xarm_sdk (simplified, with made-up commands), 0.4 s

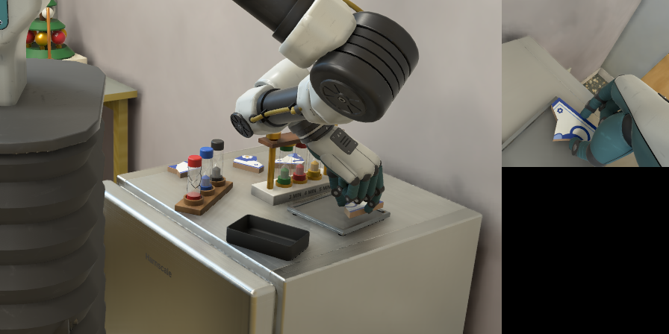R 212 -549 769, 22 -17 -96, -61 -79 0, 18, tips 15 23 124, 15 67 125, 6 45 63, -11 43 56, -22 42 51. Base. Camera -928 -201 1251, 93 -14 -34, -13 -99 5
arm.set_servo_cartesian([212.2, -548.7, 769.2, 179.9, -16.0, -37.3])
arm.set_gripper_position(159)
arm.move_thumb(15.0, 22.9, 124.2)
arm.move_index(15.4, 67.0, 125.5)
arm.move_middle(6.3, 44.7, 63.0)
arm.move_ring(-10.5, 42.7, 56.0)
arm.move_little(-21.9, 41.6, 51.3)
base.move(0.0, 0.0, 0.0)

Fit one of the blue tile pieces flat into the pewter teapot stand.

arm.set_servo_cartesian([212.6, -550.9, 766.2, 179.5, -17.5, -37.2])
arm.set_gripper_position(26)
arm.move_thumb(16.0, 34.4, 122.0)
arm.move_index(16.0, 55.8, 122.8)
arm.move_middle(6.3, 44.8, 63.0)
arm.move_ring(-10.7, 43.0, 55.5)
arm.move_little(-21.5, 41.6, 51.4)
